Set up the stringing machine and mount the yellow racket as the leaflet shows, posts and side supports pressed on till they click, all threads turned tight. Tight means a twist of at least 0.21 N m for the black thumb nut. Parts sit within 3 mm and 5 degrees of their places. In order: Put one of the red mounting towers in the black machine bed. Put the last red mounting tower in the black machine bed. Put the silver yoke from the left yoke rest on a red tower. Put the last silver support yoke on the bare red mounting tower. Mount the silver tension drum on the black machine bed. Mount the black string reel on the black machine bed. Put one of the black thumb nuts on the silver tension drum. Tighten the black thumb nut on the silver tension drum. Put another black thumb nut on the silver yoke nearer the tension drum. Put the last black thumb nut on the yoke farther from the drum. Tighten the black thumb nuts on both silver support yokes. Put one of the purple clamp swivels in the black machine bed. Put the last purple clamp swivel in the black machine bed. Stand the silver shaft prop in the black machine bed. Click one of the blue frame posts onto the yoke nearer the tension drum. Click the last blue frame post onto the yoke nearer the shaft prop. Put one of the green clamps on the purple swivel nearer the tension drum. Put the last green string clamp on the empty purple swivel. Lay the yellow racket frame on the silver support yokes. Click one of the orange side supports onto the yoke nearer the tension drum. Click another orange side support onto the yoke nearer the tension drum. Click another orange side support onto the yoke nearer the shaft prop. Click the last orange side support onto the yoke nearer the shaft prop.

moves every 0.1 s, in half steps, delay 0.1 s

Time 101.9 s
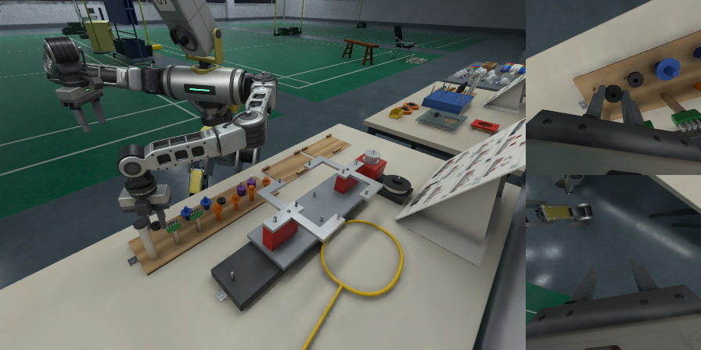C536 R367583425500600500486500401057e322553475 L429628364499600499598501518029e498568392

L580448538502482500500
L582448540502482500500
L584448538502480500500
L582450538502480498500
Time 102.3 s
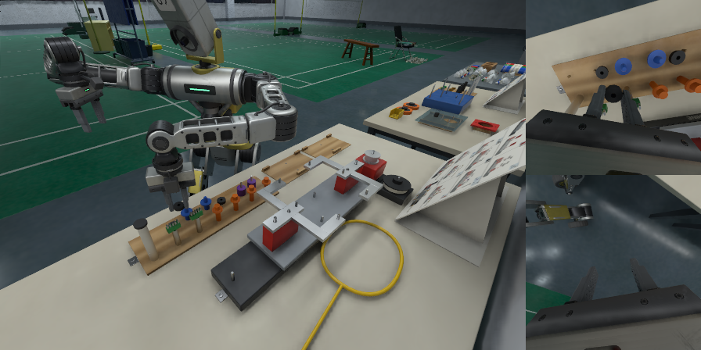C536 R367583425500600500486500401057e322553475 L447616372499600499595501532029e519562394

L582450538502482498500
L582450538502482500500
L582448538502480500500
L582448538502480500500
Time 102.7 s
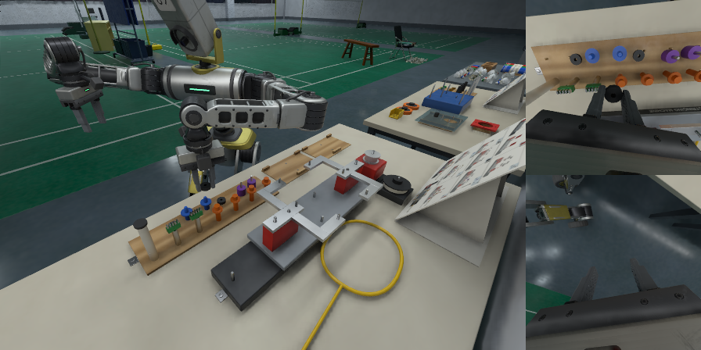C536 R367583425500600500486500401057e322553475 L463606379499600499590501544029e533559399

L582448538502482500500
L584450538500482498500e571480554
L582450538500480498500
L580450538502480500500
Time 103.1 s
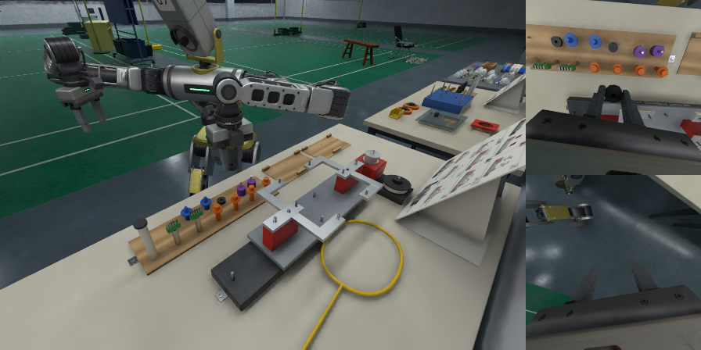C536 R367583425500600500486500401057e322553475 L483594389499600499582502558029e553554413

L572454532502484500500
L560464527502488500500
L537476518502492500500
L514490507
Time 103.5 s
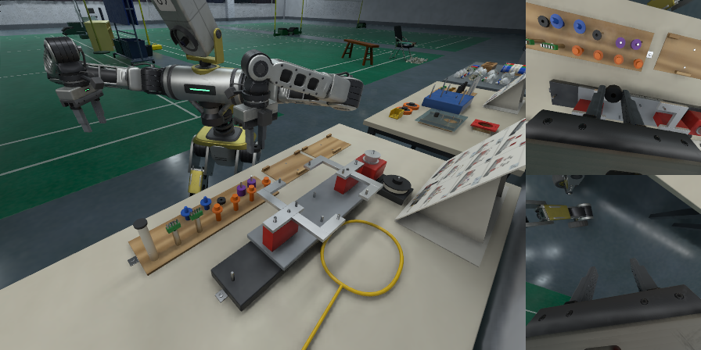C536 R367583425500600500486500401057e322553475 L498585395498600499574502567029e561554423

hold
hold
B496500496
B485500482
